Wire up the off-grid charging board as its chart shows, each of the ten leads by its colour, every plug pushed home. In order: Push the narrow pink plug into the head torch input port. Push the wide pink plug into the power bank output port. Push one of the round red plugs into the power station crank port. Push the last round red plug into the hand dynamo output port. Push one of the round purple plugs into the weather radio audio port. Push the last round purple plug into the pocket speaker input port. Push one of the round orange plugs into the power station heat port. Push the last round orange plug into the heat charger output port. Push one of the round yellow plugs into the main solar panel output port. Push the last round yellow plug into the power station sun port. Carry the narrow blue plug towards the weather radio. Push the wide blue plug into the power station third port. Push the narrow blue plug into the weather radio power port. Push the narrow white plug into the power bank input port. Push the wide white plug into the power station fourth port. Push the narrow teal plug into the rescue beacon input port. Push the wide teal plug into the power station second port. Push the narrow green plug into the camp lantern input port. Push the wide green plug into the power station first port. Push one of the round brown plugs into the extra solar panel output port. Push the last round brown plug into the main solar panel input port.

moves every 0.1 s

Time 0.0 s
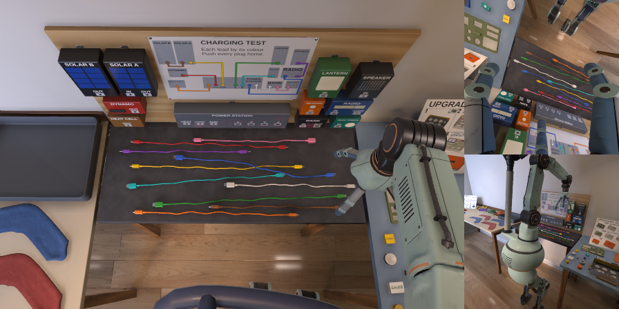C569 R576685303500600500401501510142t500418647i571541647m429541647e557600221

hold
B500502500
B499506500
B498511500
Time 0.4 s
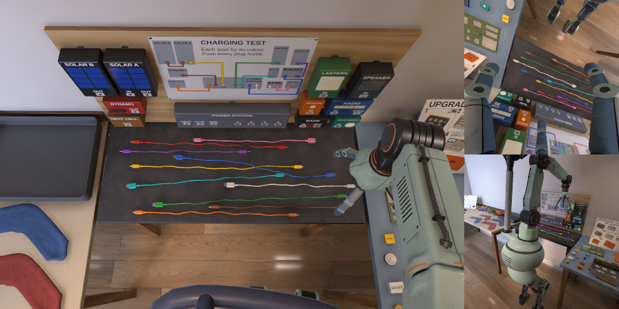C569 R575685303500600500401500510142t500418647i571541647m429541647e556600221

B498516500
B497522500
B496526500
B496530500
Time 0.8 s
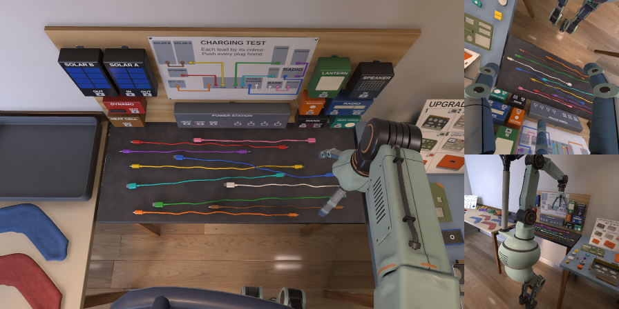C569 R565685302500600500401500510142t500418647i571541647m429541647e547600221

B496533500
B496535500
B495536500
B495536500
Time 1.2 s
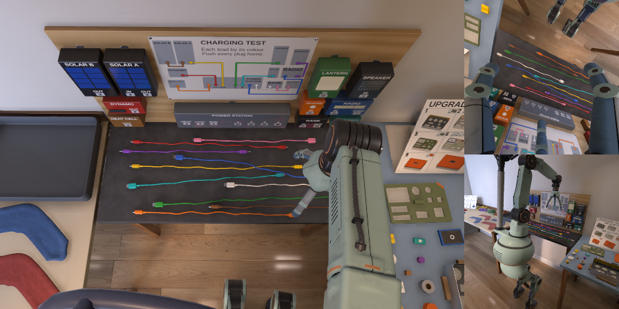C569 R549685302501600500401501510142t500418647i571541647m429541647e532600220

B495535500
B495534500
B496531500
B496529500
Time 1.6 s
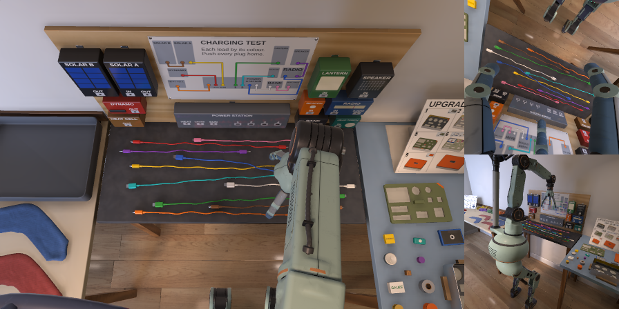C569 R534685301501600500401501510142t500418647i571541647m429541647e516600220

B497524500
B497520500
B498515500
B499509500
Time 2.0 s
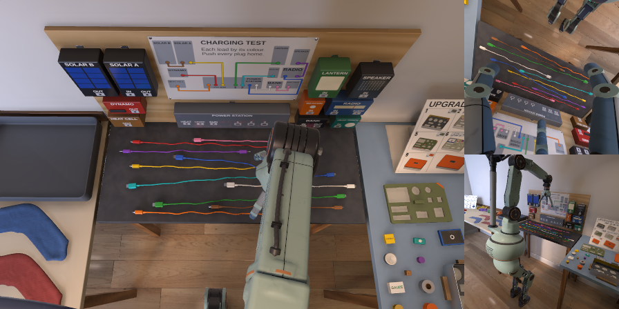C569 R526685301501600500401501510142t500418647i571541647m429541647e507600219

hold
hold
hold
hold
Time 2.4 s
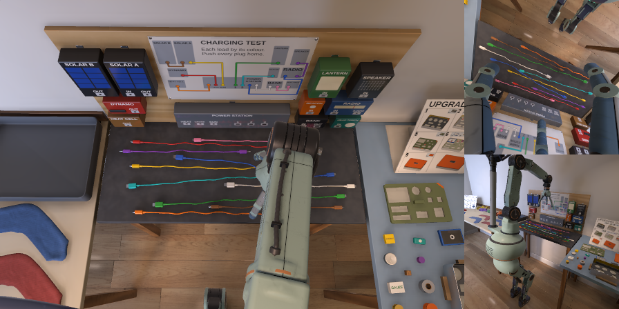C569 R526685301500600500401500510142t500418647i571541647m429541647e507600219

hold
hold
hold
R504507507502505498500t500504500i496498500m504498500
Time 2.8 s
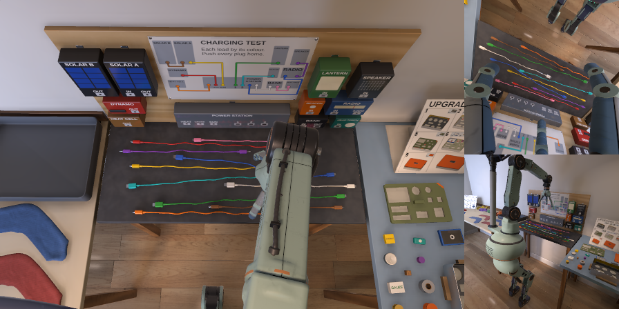C569 R526685301501600500401501511142t500418647i571541647m429541647e507600219

R508514513504510496500t500512500i490494500m510494500
R509516515505512495500i490494500m510494500
R509516515505513495500t500510499i491495499m509495499
R508516515506512495500t500506500i491495500m509495500
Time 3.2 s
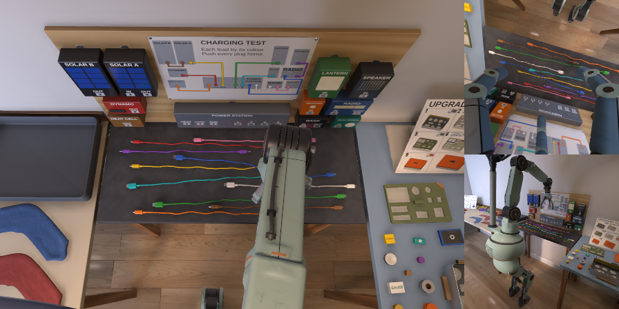C569 R530693308509599506405507530119t500432647i558534647m442534647e507601224

R507515515506511496500t500505500i490495500m510495500
R506515515507511497500t500505500i490494500m510494500
R505515516507511497500t500507500i490494500m510494500
R504514515507510497500t500508500i490494500m510494500
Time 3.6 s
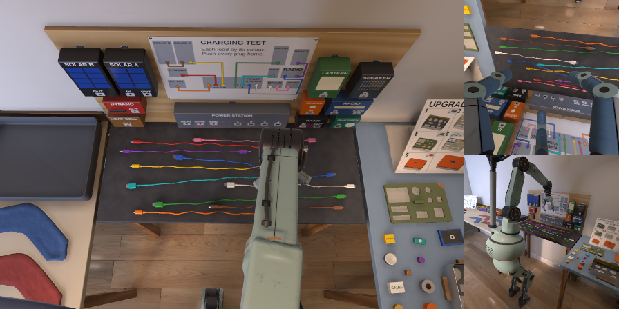C569 R533699315515598514411507546096t500439647i546527647m454527647e508602228

R504514514507510498500t500508500i490494500m510494500
R504513514508509499500t500508500i490494500m510494500
R503514515508509499500t500508500i490494500m510494500
R501513514508509499500t500509500i489494500m511494500
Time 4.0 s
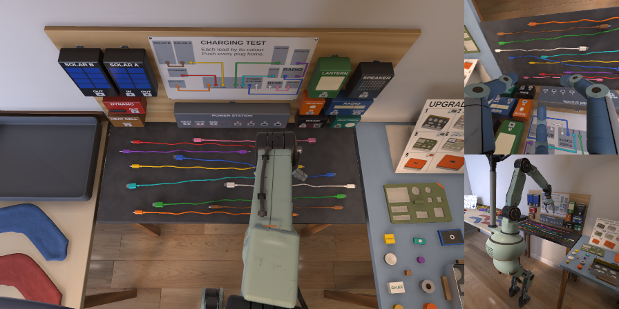C569 R535705322520596522419503558071t500450647i535520647m465520647e508603232

R500513514508509500500t500511500i489494500m511494500
R499513513508508501500t500512500i489494500m511494500
R498513514508508502500t500512500i490494500m510494500
R497513514508508502500t500512500i495497500m505497500
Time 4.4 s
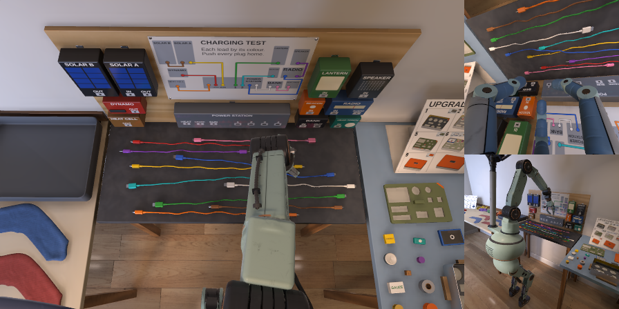C569 R534711328521593531427494568042t500464647i522513647m478513647e509605236

R497513513508507502500t500513500i496497500m504497500
R496512512508507503500i499499500m501499500
R494513512508507504500t500506498i489494496m511494496
R493512512508506505500t500504500i499500500m501499500
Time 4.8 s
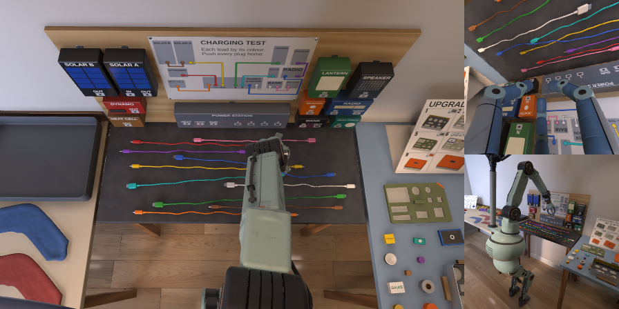C569 R532716334520590539435483574025t500476646i516509645m484509646e509607241

R492512512508506505500t500508497i491495496m509495496
R491512511507506506500t500502500i504502501m496502501
R490512510507506506500t500500501
R489512509507506507500i505503502
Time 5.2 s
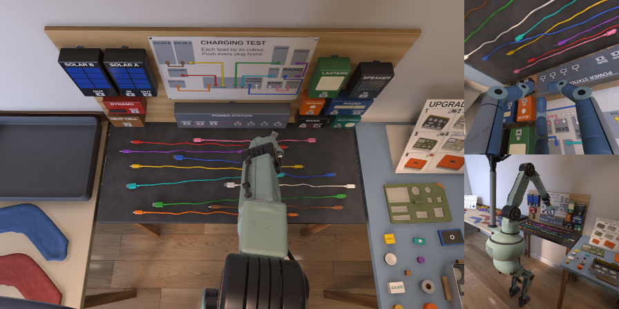C569 R528722339517587547445469577025t500479646i518510646m482510646e509609245

R488512509507505507500t500499501
R487512509507505508500
R486513508506505509500
R485511507506504509500
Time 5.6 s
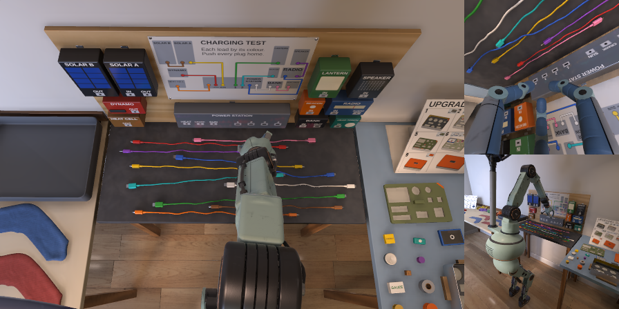C569 R522727343510584554456455578027t500478647i519511646m481511646e509611249

R484511506506504510500
R483512505505504510500
R482512504504504511500
R481512503504504512500
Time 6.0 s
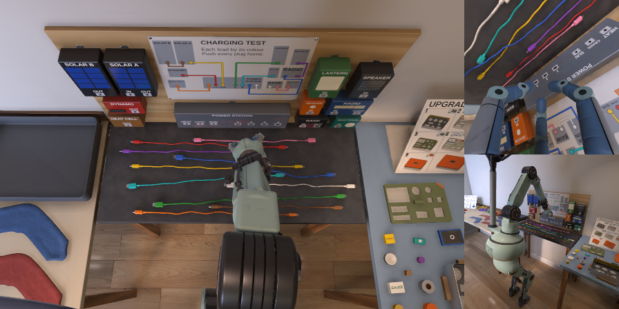C569 R514732345501580560468444576027t500478647i519511646m481511646e508614253

R481511502504503512500
R480511501503503513500
R480511500502503513500
R479510499502503513500
